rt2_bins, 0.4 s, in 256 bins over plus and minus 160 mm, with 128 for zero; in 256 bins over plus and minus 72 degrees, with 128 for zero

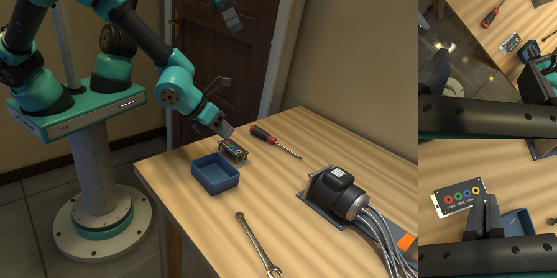R 746 9 108, 60 48 -64, 79 -47 39, 3. L 572 260 324, 59 -4 -80, 39 -86 33, 94. Camera 1091 -557 521, -48 68 -56, 78 62 7

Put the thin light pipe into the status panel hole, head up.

0 123 144 126 153 122 114 255 128 128 128 128 128 128 0
